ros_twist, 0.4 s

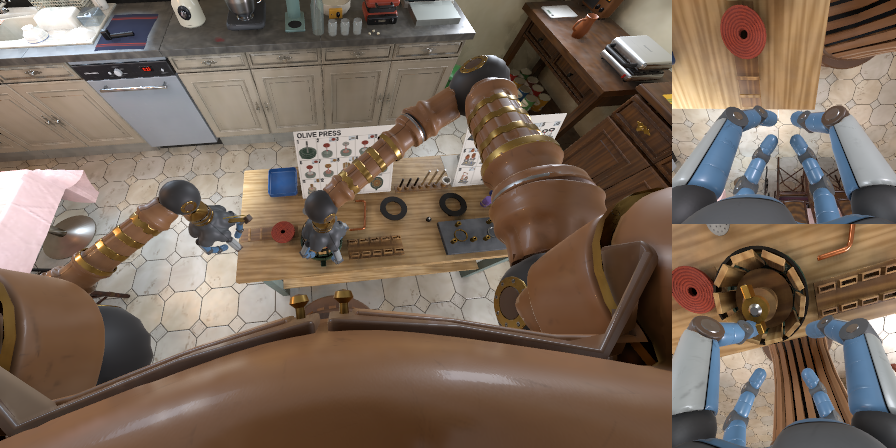R 376 3 966, 0 0 -100, -88 -48 0, 93, tips 0 -58 179, 55 0 179, 0 55 179, -55 0 179. L 417 326 996, 0 0 -100, -70 -71 0, 34, tips 0 27 179, 27 0 179, 0 -27 179, -27 0 179. Base. Camera 97 -3 1743, 42 -5 -91, -11 -99 0

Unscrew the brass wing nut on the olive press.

right_twist: {linear: {x: 0.060, y: -0.088, z: 0.001}, angular: {x: 0.00, y: 0.00, z: 0.00}}
right_gripper: {position: 0.088}
right_thumb: {thumb_x: 0.000, thumb_y: 0.006, thumb_z: 0.000}
right_index: {index_x: 0.000, index_y: 0.000, index_z: 0.000}
right_middle: {middle_x: 0.000, middle_y: 0.000, middle_z: 0.000}
right_ring: {ring_x: 0.000, ring_y: 0.000, ring_z: 0.000}
left_twist: {linear: {x: 0.000, y: -0.001, z: 0.000}, angular: {x: 0.00, y: 0.00, z: 0.00}}
left_gripper: {position: 0.034}
left_thumb: {thumb_x: 0.000, thumb_y: 0.000, thumb_z: 0.000}
left_index: {index_x: 0.000, index_y: 0.000, index_z: 0.000}
left_middle: {middle_x: 0.000, middle_y: 0.000, middle_z: 0.000}
left_ring: {ring_x: 0.000, ring_y: 0.000, ring_z: 0.000}
cmd_vel: {linear: {x: 0.000, y: 0.000}, angular: {z: 0.000}}
